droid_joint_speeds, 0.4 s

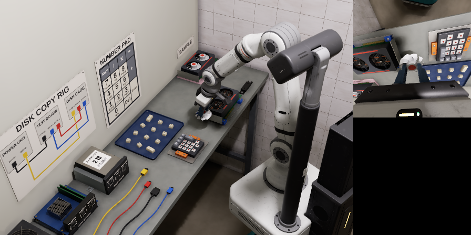R joints -5 8 131 -3 25 -7, 482 34 106, 27 0 -96, -25 97 -6, 28. Torso joints 417. Base. Camera -601 993 1328, 60 -46 -66, -63 -77 -4

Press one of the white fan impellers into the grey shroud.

[0.44, 0.13, -0.13, -0.19, -0.13, 0.35, 0.84, 0.000, 0.000, 0.000, 0.000]
